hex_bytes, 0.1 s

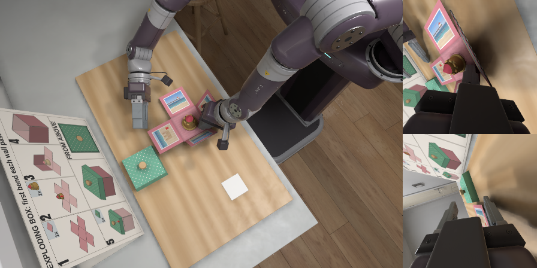R -184 782 314, 1 36 -93, 0 93 36, 62. L 7 798 322, -45 89 12, 86 46 -22, 0. Base. Camera 1622, 0 94 34, 100 0 0

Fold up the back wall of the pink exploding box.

7FC7FC7FB80080080056B80381C826800800800FFF800800800
